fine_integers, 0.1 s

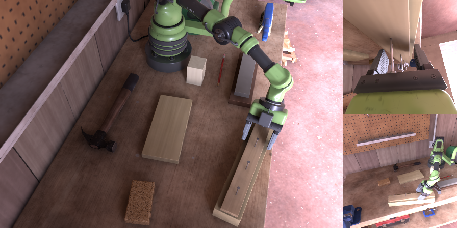R 339 367 68, 52 -10 -85, 19 98 0, 62. Camera 876 272 796, -60 -18 -78, -28 96 0
33874,36724,6802,2419,25784,-705,6212

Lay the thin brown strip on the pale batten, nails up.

33173,36726,9652,2426,25765,-737,6212
